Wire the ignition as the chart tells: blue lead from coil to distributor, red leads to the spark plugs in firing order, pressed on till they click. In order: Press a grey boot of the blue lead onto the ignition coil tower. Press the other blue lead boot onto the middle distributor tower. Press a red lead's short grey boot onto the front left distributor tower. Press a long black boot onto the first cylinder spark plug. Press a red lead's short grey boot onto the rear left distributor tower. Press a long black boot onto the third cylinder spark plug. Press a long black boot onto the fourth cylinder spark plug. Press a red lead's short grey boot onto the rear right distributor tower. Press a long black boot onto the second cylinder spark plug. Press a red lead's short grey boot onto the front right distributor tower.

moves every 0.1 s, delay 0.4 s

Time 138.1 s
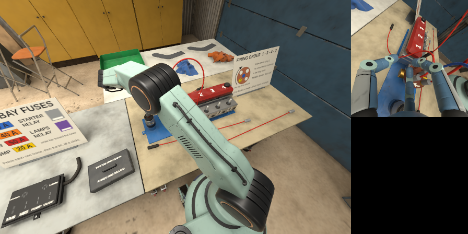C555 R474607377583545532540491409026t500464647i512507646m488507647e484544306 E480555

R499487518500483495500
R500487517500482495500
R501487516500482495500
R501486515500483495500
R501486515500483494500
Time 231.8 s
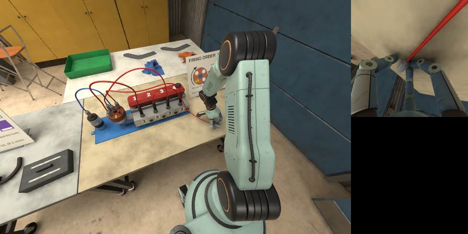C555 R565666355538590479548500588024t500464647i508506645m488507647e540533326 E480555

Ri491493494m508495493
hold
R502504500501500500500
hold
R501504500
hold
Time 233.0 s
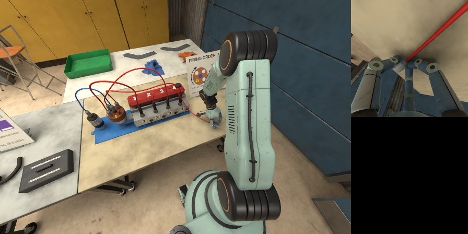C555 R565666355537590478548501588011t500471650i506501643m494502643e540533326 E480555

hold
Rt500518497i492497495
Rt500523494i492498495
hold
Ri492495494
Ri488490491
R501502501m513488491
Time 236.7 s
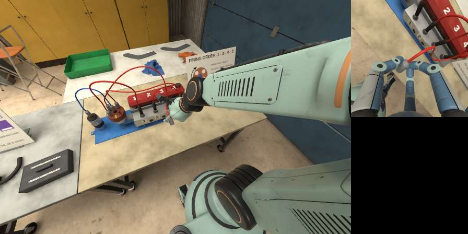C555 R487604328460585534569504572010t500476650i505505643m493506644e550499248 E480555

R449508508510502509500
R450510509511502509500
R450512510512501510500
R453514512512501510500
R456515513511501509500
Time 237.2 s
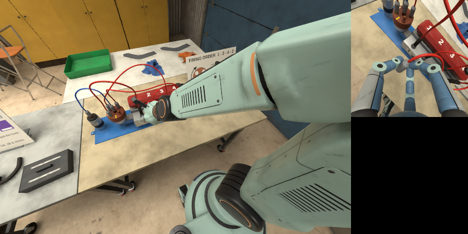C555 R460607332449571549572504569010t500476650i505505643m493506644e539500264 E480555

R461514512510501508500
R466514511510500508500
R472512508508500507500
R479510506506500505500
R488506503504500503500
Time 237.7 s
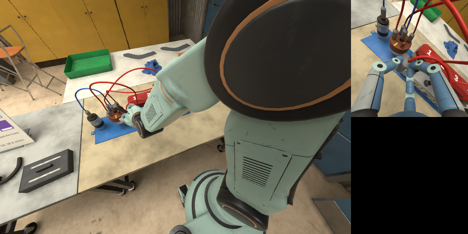C555 R434614340441548565574501567010t500476650i505504643m493506644e514508279 E480555

R495503501
hold
hold
hold
hold
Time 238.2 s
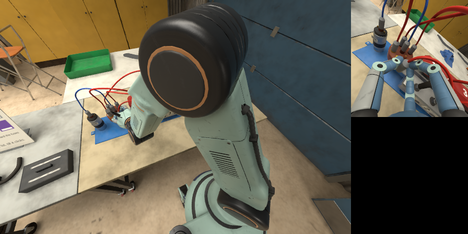C555 R426617343439539568574500567010t500476650i505504643m493506644e502515284 E480555

hold
R492500510502500498500
R483499521505500495500
R479500526506501494500
R480500525506501494500
R489503514503501496500
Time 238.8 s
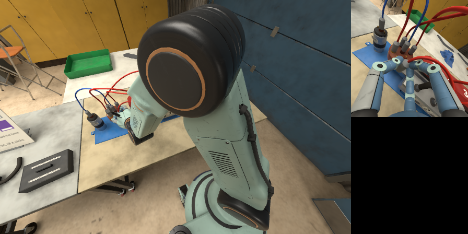C555 R426617343439539568574499567010t500476650i504504643m493506644e501516285 E480555

R497506505501502498500
R500507500500502500500
R499508499500502500500
R499509499500502500500
R500509499500502500500
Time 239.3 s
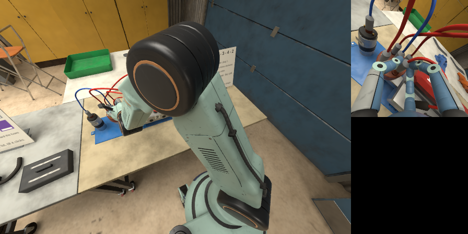C555 R418618355444539573575487565010t500476650i504504643m493506644e495521288 E480555

R500510500500502500500
R500511501500500500500
R500510502500493500500
R501510503500487499500
R502510504499485498500i486490491
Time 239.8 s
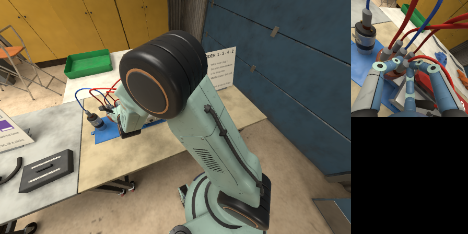C555 R417622354447538575578487562010t500476650i505504643m494506644e492524289 E480555

R501508504499486498500
R500508502500497499500
R499509500499509499500
R498509498499514499500
R498509499499513498500
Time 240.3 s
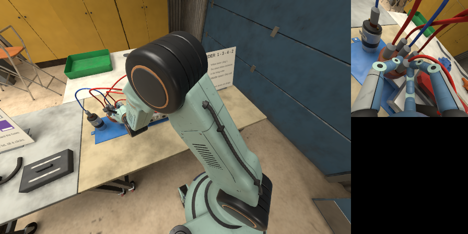C555 R417624355434538565566487574010t500476651i506504643m494505643e495524294 E480555

R499509501499503498500
R500509503500493498500
R501508503499492498500
hold
hold
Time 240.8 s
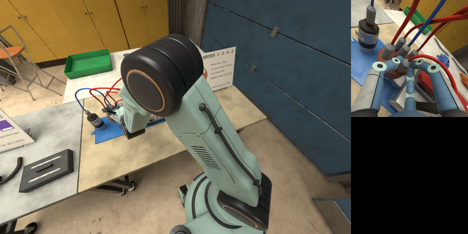C555 R417624355443537573575487565010t500476650i507505644m495506643e491525291 E480555

hold
R500501501
R500495501
R500495501
R500496500
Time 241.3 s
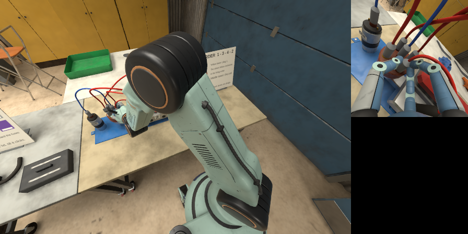C555 R417624355438538568570488570010t500476651i506504644m495505643e493524292 E480555

hold
hold
R500497500t500500499i505503502m496502503
Rt500487497i512507503
Rt500490496m495503503
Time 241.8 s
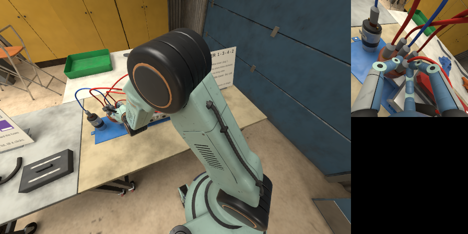C555 R418623354438539568570487571010t500475651i504504643m492505644e495523291 E480555

R500501500500500500500t500490496i507504502m495502502
Rt500487500i502501501m497501501
Rt500494501i500499501m500500499
Rt500500501i499499501m502499499
Rt500505499
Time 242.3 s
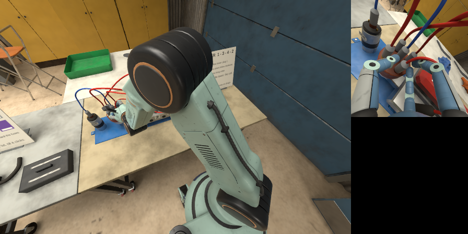C555 R417622355438539568570487571027t500465647i512509645m487508647e495523291 E480555

Rt500505499i500499500
Ri500499500
hold
hold
R509496496
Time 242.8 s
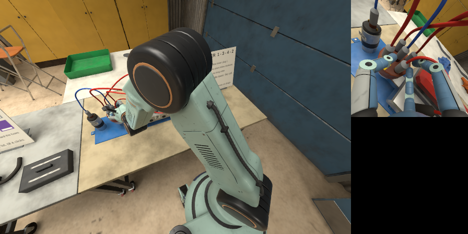C555 R417622355438539568570487571027t500463647i512508646m488507647e495523291 E480555

R518492492499499500500t500501500
R523490488495497500500
R524490486492495499500
R521492487489493498500
R518495487487492497500
R517495485486493496500
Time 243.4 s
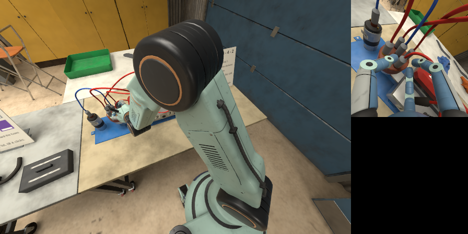C555 R424619351436541566568489573026t500464647i512507646m488507647e501518289 E480555

R517494482485494494500
R516492479485497492500
R514491478486500490500
R512489475488503488500
R509489474490506487500
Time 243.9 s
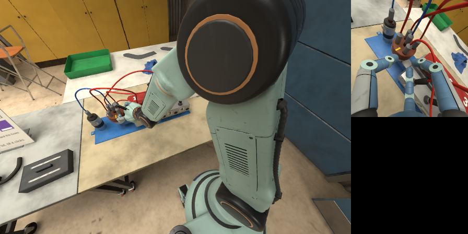C555 R434616342432558545558504582026t500464647i512507646m488507647e516509283 E480555

R506489471492507487500
R504490471493507487500
R503492474495507489500
R503494476496506491500
R502495480498506492500
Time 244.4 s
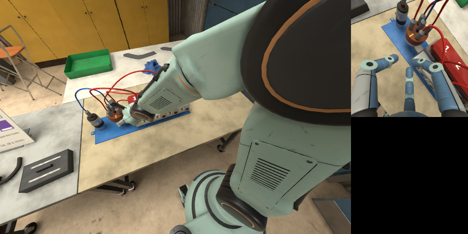C555 R440611328449579534564509576026t500464647i512507646m488507647e527503272 E480555

R502496485499505494500
R501498492500502496500
hold
R500500500
hold
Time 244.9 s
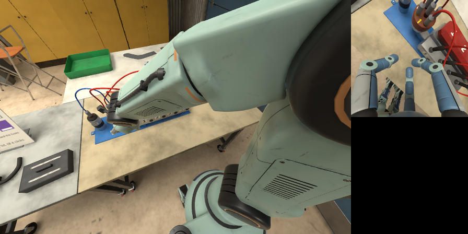C555 R443608316467588535574501568026t500464647i512507646m488507647e529502268 E480555

hold
hold
hold
hold
hold
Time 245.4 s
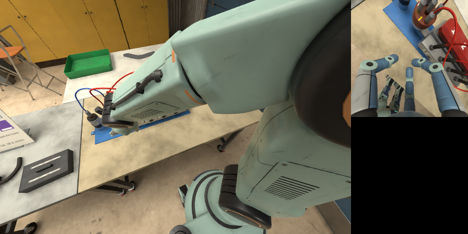C555 R443608316468588535574500568026t500464647i512507646m488507647e528502268 E480555

hold
hold
hold
hold
hold
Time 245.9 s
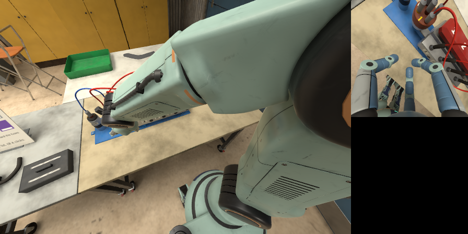C555 R443608316468588535574500568026t500464647i512507646m488507647e528502268 E480555

hold
hold
hold
hold
hold
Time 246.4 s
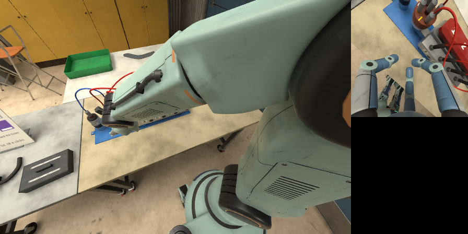C555 R443608316468588535574500568026t500464647i512507646m488507647e528502268 E480555

done
